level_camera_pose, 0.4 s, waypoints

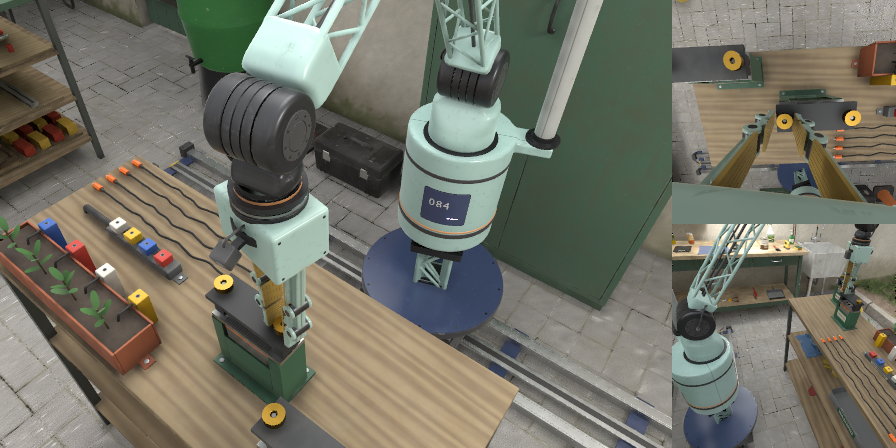R -74 641 444, 0 100 0, -66 0 75, 37. Base. Camera 1695, 0 71 71, 100 0 0
R482660361500600500434500575037 B500500500

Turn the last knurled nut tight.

R482660361500600500425500566014
